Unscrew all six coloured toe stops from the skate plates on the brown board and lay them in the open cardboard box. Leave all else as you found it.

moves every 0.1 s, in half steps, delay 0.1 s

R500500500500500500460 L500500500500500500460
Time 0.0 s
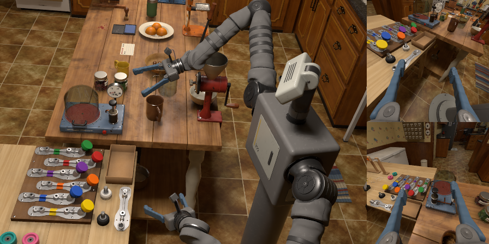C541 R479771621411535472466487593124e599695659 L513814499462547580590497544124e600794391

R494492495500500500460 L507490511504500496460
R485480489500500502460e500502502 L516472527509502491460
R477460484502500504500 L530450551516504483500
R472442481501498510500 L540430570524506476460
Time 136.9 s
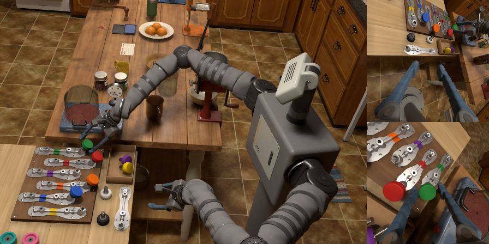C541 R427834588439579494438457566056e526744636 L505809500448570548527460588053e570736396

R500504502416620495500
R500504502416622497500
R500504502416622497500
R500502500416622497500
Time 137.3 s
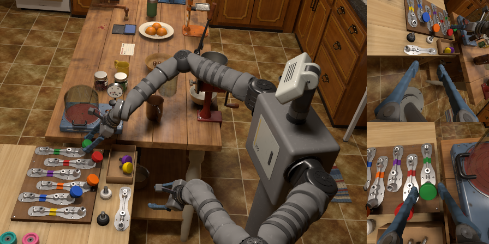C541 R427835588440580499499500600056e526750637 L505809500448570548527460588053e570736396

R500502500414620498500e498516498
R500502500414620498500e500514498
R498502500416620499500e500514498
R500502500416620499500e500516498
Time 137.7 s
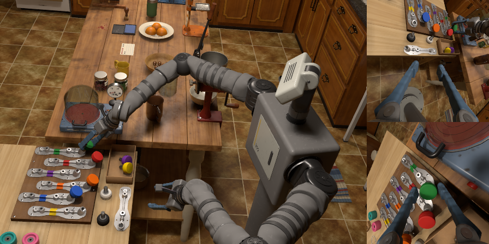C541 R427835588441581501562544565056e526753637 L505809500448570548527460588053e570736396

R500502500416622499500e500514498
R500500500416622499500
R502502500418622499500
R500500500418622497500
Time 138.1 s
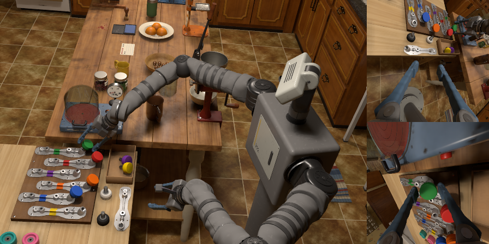C541 R427836589443582502581556485056e526755636 L505809500448570548527460588053e570736396

R502500500418622497500
R500500500418622497500e500508498
R502500500416622495500e502506500
R500500498420616495500e502506502
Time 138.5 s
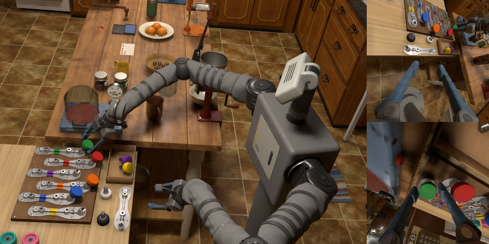C541 R427836589446584502544530415056e526758636 L505809500448570548527460588053e570736396

R500500500442582497500
R500500500470544497500
hold
hold
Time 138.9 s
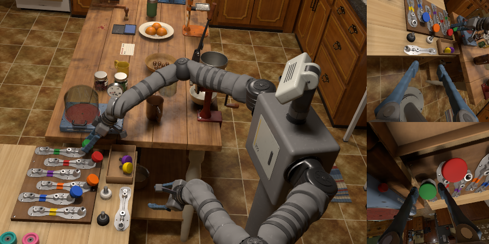C541 R427836588448586499494495400056e527759637 L505809500448570548527460588053e570736396

hold
hold
R500500500502498500481
R500500500504494500500
R500500500510486501500
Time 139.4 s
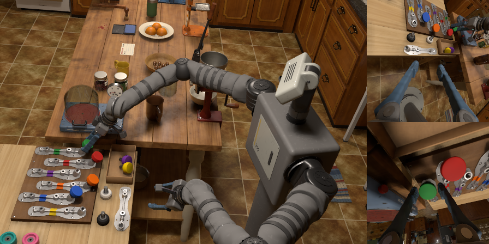C541 R427836588449586499492494400056e527759636 L505809500448570548527460588053e570736396

R500500500520472502500
R500500500540442502500
R500500500560414501500
R500500502574394501500
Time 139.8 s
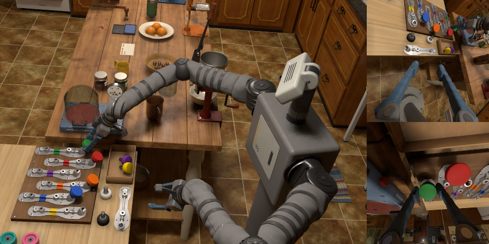C541 R427836588448586500514509401046e526759636 L505809500448570548527460588053e570736396

R500500502580386501500e495486493
R500500502582384501500e496484496
R498498502582382501500e498484498
R498498502582382501500e500486502
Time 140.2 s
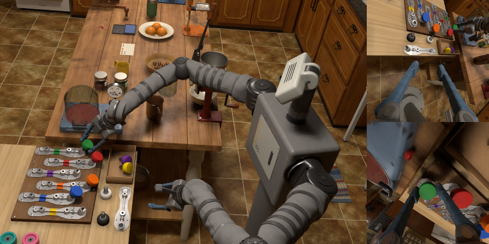C541 R427836588446584505568547444046e525757635 L505809500448570548527460588053e570736396

R498498502582382501500e502486504
R498496502582382501500e503486506
R498496502582382501500e503484508
R498494502582382501500e505482508
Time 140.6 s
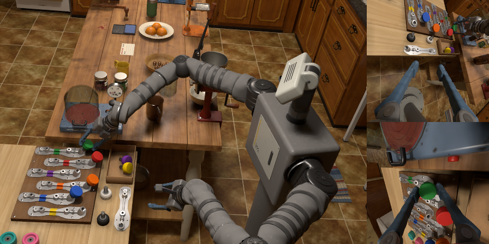C541 R427836588442581505579556525046e525755636 L505809500448570548527460588053e570736396

R498494502582382501500e505480508
R498494502582382501500e505480508
R498492500582382503500e505478508
R498492500582382503500e503476506
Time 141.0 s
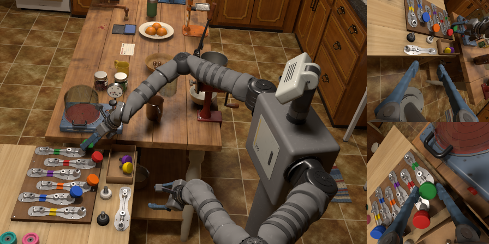C541 R427836588439579502538527589046e526752637 L505809500448570548527460588053e570736396

R500492500582382503500e502472504
R500492498582382503500
R500492498582382503500
R500492498582382503500
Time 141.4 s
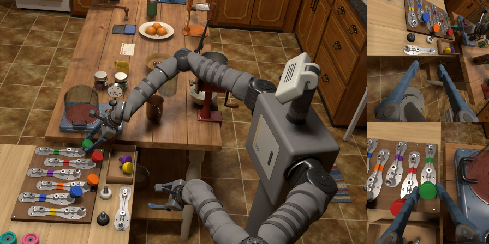C541 R427836589438579497471480594046e526748637 L505809500448570548527460588053e570736396

R500492498578388503500
R500492498556420503500
R500492498530456501500
R500492498510484501500
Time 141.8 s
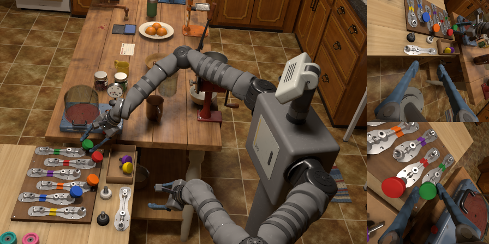C541 R427836589440580494428450549046e526743636 L505809500448570548527460588053e570736396

hold
hold
hold
R500492498498502502510
R500492498492512501500
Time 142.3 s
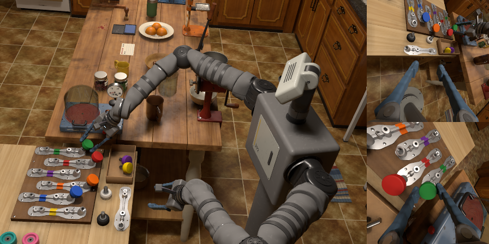C541 R427836589441580494426449545046e526743636 L505809500448570548527460588053e570736396

R500492498470544499500
R500494498444580499500
R500494498426608497500
R502506504420620495500e500522502
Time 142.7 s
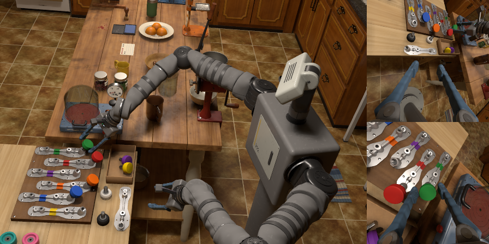C541 R427834588439579495443461573056e526744636 L505809500448570548527460588053e570736396

R500506504418622495500e498520498
R500504502416622497500e498518498
R500504502416620497500
R500504502414620496500
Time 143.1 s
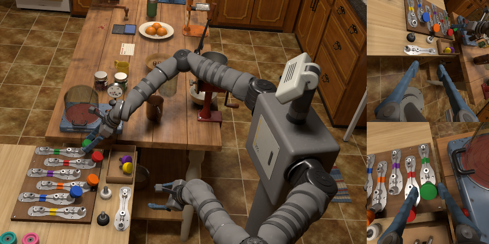C541 R427835588440580500508506599056e526748636 L505809500448570548527460588053e570736396

R500502500414620496500
R500502500414622498500
R498502500416622499500e498516498
R500502500416622499500e498514498
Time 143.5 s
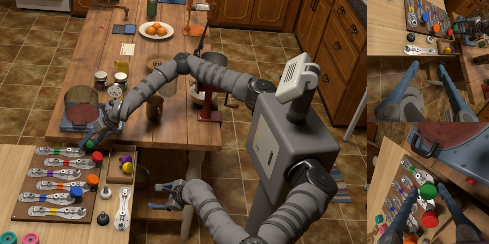C541 R427835588441581501567548557056e526752637 L505809500448570548527460588053e570736396

R500500500416620499500e498512498
R502502500418622499500e500514498
R500500502418622499500e500514498
R500500500418622499500e500512498
